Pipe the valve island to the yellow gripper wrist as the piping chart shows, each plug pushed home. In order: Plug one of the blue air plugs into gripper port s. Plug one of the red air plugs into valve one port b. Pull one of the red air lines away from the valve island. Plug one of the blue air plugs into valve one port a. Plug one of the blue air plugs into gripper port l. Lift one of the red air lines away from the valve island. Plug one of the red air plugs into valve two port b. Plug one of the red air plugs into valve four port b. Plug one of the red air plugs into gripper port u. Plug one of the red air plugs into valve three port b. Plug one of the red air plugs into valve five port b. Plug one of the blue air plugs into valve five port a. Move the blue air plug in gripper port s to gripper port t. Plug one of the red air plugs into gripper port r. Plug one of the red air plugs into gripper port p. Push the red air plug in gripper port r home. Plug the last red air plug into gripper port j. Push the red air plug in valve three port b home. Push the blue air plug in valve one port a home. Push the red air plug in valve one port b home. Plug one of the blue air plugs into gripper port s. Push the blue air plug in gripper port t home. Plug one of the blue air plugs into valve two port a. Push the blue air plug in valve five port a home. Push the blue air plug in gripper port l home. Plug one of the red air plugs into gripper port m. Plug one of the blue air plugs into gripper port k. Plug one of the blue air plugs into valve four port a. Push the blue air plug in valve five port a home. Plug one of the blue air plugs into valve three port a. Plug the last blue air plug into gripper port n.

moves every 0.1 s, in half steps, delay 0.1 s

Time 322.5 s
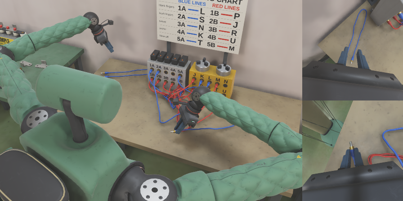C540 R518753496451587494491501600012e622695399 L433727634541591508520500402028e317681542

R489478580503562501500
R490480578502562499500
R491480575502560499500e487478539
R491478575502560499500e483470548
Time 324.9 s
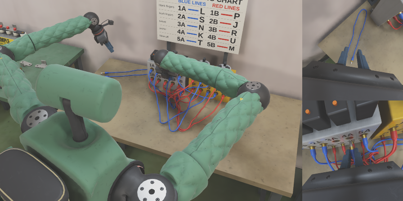C540 R516742581520587545592500460012e584677457 L433727634541591508520500402028e317680542

hold
hold
hold
R502496499
R504496503500502500500
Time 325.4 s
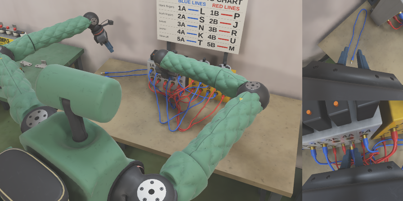C540 R516742581520587545592500460012e584677458 L433727634541591508520500402028e317680542

R503494507
R503494507
R503496507
R503498507
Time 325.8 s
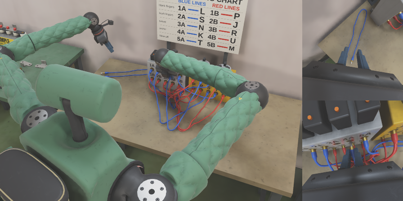C540 R517741583520587545591500459012e583677458 L433727634541591508520500402028e317680542

R503496507
R505496506
R506496508
R506496508
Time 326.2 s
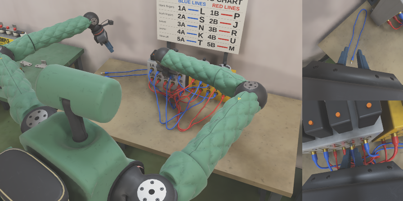C540 R517742585520587545591500459012e582678459 L433727634541591508520500402028e317680542

R504496509
R507496510
R508498512
R509498514
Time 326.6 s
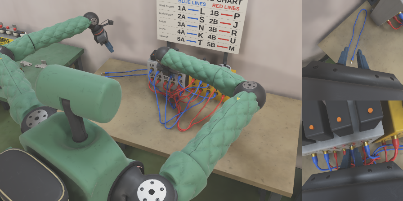C540 R518741586520588544591500459012e581678460 L433727634542591508520500402028e317680542

R507498510
hold
hold
R503498501
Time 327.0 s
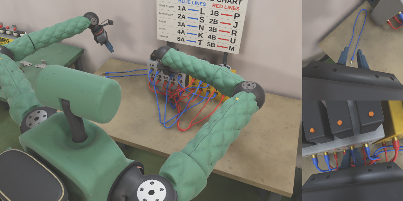C540 R518741587520588544591500459012e581678460 L433727634542591508520500402028e318680542

R500498496e494500505
R499498494e494500505
Re491506509
hold
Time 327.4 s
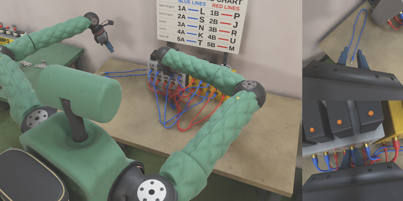C540 R518742587520587545591500459012e581677460 L433727634541591508520500402028e317680542

hold
R500498496500500500514
R500494496498500501512
R500480487
